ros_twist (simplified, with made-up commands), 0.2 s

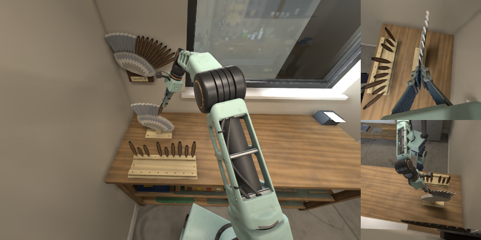R 489 492 294, -15 36 -92, 70 69 16, 2. Base. Head 24 45. Camera -6 168 737, 65 29 -71, 41 -91 0

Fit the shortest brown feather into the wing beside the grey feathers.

twist: {linear: {x: 0.000, y: 0.004, z: -0.006}, angular: {x: 0.00, y: 0.00, z: 0.00}}
gripper: {position: 0.000}
cmd_vel: {linear: {x: 0.000, y: 0.000}, angular: {z: 0.00}}
head: {pan: 0.00, tilt: 0.00}
